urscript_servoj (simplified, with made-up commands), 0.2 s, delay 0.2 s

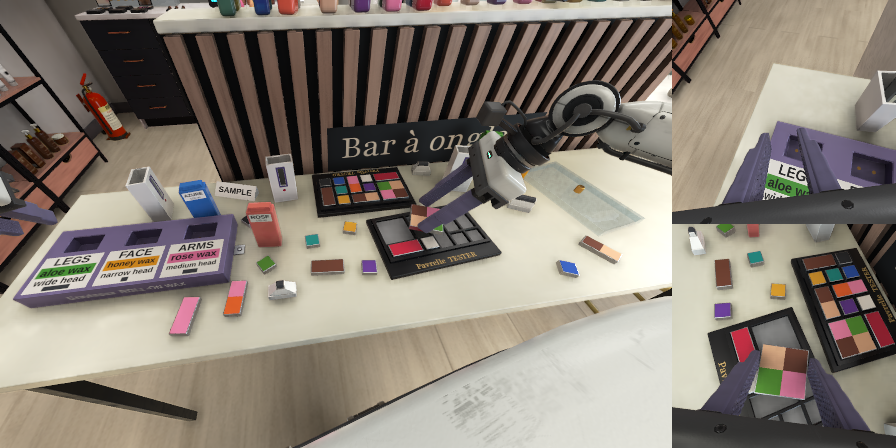R joints -39 87 41 119 -76 66 -31, 411 -325 69, 30 42 -86, 82 -58 0, 64. L joints 102 64 -99 107 -117 69 60, 591 352 117, 60 12 -79, 20 -98 0, 35. Torso joints 264. Base. Camera 144 -28 431, 62 -24 -75, -35 -94 0
right: servoj([-0.6768, 1.5125, 0.7133, 2.0791, -1.3249, 1.1483, -0.5344])
right: rq_move(128)
left: servoj([1.7787, 1.1106, -1.7224, 1.8665, -2.0377, 1.2115, 1.0504])
left: rq_move(185)
set_torso([0.264])
set_base([0.000, 0.000, 0.0000])

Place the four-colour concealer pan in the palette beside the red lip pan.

right: servoj([-0.8256, 1.7679, 0.7464, 1.9468, -1.0682, 1.0590, -0.8763])
right: rq_move(136)
left: servoj([1.7816, 1.1112, -1.7208, 1.8657, -2.0336, 1.2134, 1.0471])
set_torso([0.262])
